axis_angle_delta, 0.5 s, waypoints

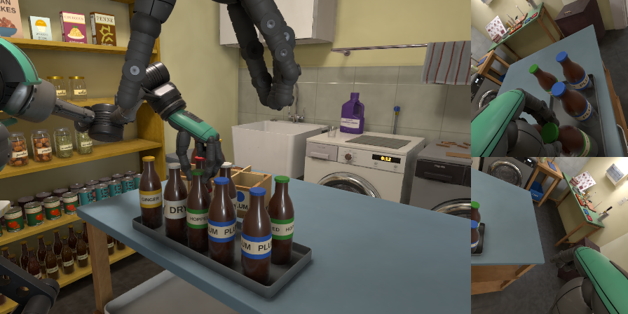R 400 -300 356, 0 0 -100, 100 0 0, 96, tips 15 -12 123, 21 106 124, 4 106 125, -13 107 122, -28 104 102. L 446 62 170, 1 -1 -100, -90 44 -1, 18, tips 14 -27 124, 24 -59 126, 7 -59 125, -10 -40 61, -21 -40 55. Base. Camera 359 -559 368, 25 94 -25, 97 -25 1

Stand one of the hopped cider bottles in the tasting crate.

right position: 0.0 0.0 0.0
left position: 0.0 0.0 3.1; rotation: 0.74 0.66 -0.13 0.1; gripper: 0.3; thumb: 0.3 -1.5 -0.4; index: -0.2 0.9 -0.3; middle: -0.1 0.5 -0.2; ring: 0.0 -0.1 -0.4; little: -0.1 -0.1 -0.3
base: 0.0 0.0 0.0
